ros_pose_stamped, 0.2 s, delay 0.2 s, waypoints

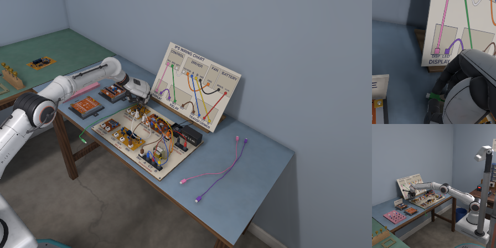R 919 185 828, 10 14 -98, 80 -60 -1, 0, tips 23 51 153, 26 82 156, 9 62 99, -14 58 88, -30 56 80. Base. Camera 136 -671 1719, 62 42 -66, 63 -77 11
pose: {position: {x: 0.9187, y: 0.1854, z: 0.8282}, orientation: {x: -0.892, y: -0.444, z: -0.077, w: 0.042}}
gripper: {position: 0.0000}
thumb: {thumb_x: 0.0232, thumb_y: 0.0514, thumb_z: 0.1535}
index: {index_x: 0.0257, index_y: 0.0819, index_z: 0.1559}
middle: {middle_x: 0.0089, middle_y: 0.0618, middle_z: 0.0992}
ring: {ring_x: -0.0138, ring_y: 0.0582, ring_z: 0.0880}
little: {little_x: -0.0304, little_y: 0.0564, little_z: 0.0797}
base: {forward: 0.0000, left: 0.0000, turn_left: 0.000}

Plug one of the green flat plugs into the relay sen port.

pose: {position: {x: 0.9188, y: 0.1856, z: 0.8285}, orientation: {x: -0.892, y: -0.444, z: -0.079, w: 0.041}}
thumb: {thumb_x: 0.0242, thumb_y: 0.0652, thumb_z: 0.1482}
index: {index_x: 0.0287, index_y: 0.0686, index_z: 0.1498}
middle: {middle_x: 0.0090, middle_y: 0.0620, middle_z: 0.0937}
ring: {ring_x: -0.0143, ring_y: 0.0595, ring_z: 0.0833}
little: {little_x: -0.0294, little_y: 0.0573, little_z: 0.0770}
base: {forward: -0.0002, left: 0.0003, turn_left: 0.000}
